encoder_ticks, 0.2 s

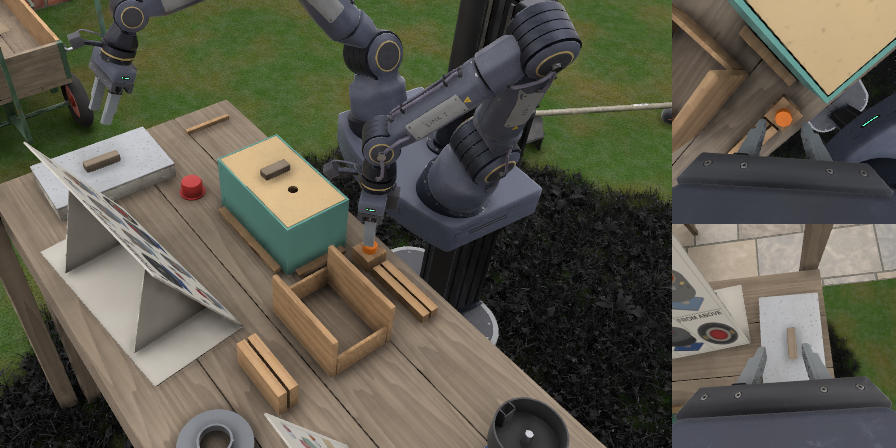R joints -3 40 -15 62 -3 51 -15, 677 -305 186, 44 4 -90, 9 -100 0, 50. L joints -2 10 10 131 -30 47 -9, 312 187 89, 0 0 -100, -69 -72 0, 50. Torso joints 501. Base. Camera 903 936 1049, -40 -59 -71, -85 52 4
2013,2498,1873,2755,2009,2624,1879,50,2029,2164,2165,3540,1704,2586,1941,50,501,0,0,2048

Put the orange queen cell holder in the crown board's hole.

2045,2517,1887,2719,2024,2618,1852,50,2029,2164,2165,3540,1704,2586,1941,50,501,0,0,2048
